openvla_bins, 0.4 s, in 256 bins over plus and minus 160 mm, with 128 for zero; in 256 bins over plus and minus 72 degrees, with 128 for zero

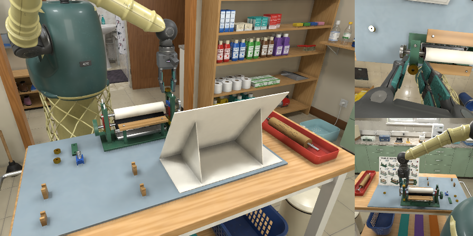R -43 -137 1071, 0 89 45, -98 9 -18, 33. Base. Camera 1439, 0 -89 -46

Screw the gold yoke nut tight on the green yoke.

129 128 129 129 52 89 76 128 128 128
